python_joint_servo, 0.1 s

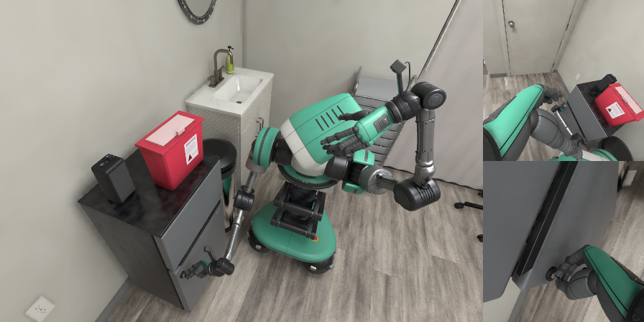R joints 52 8 -16 64 148 90 23, 658 -374 491, 66 -63 -41, -71 -35 -61, 0, tips 17 39 124, 24 54 125, 7 54 124, -10 40 63, -21 39 57. L joints 148 28 -33 78 -71 107 -91, 399 61 1266, -29 -76 -58, -96 21 21, 96, tips 15 12 123, 21 -106 124, 4 -106 125, -13 -107 122, -28 -104 102. Torso joints 41. Camera 1039 51 1680, -68 -29 -67, -39 92 0
right.servo_j([0.909, 0.147, -0.277, 1.113, 2.589, 1.570, 0.401])
right.gripper.move(0.000)
right.move_thumb(0.017, 0.039, 0.124)
right.move_index(0.024, 0.054, 0.125)
right.move_middle(0.007, 0.054, 0.124)
right.move_ring(-0.010, 0.040, 0.063)
right.move_little(-0.021, 0.039, 0.057)
left.servo_j([2.574, 0.493, -0.584, 1.356, -1.248, 1.862, -1.591])
left.gripper.move(0.096)
left.move_thumb(0.015, 0.012, 0.123)
left.move_index(0.021, -0.106, 0.124)
left.move_middle(0.004, -0.106, 0.125)
left.move_ring(-0.013, -0.107, 0.122)
left.move_little(-0.028, -0.104, 0.102)
torso.move(0.041)

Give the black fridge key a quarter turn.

right.servo_j([0.824, 0.161, -0.272, 1.195, 2.543, 1.451, 0.539])
right.move_thumb(0.022, 0.080, 0.098)
right.move_index(0.019, 0.032, 0.114)
right.move_middle(0.005, 0.035, 0.112)
right.move_ring(-0.010, 0.040, 0.061)
right.move_little(-0.020, 0.040, 0.055)
left.servo_j([2.574, 0.492, -0.585, 1.354, -1.249, 1.861, -1.592])
